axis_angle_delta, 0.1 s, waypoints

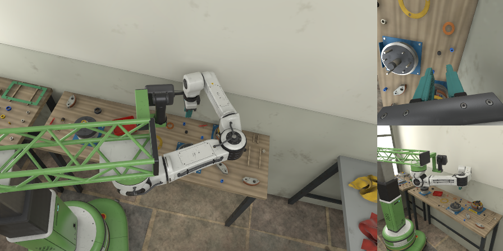R 601 390 188, 0 0 -100, 0 100 0, 26. Base. Camera 374 -378 1313, 16 52 -84, 98 -15 10

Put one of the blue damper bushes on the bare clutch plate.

position: 0.6 -0.4 -0.2; rotation: -0.65 -0.58 0.49 0.1
base: 0.0 0.0 0.0
